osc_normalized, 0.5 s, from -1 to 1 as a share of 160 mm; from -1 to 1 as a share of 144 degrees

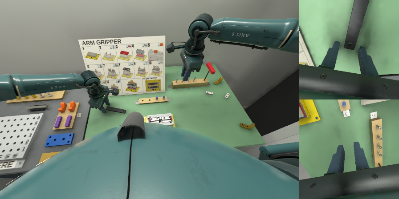R 479 -209 182, 0 0 -100, 100 0 0, 20. L 459 192 13, 0 0 -100, -95 32 0, 39. Base. Head -6 55. Camera 101 -8 563, 57 -6 -82, -11 -99 0

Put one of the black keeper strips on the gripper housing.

[0.000, 0.000, 0.000, 0.000, 0.000, 0.000, 0.63, 0.000, 0.000, 0.000, 0.000, 0.000, 0.000, 1.00, 0.000, 0.000, 0.000, 0.000, 0.000]
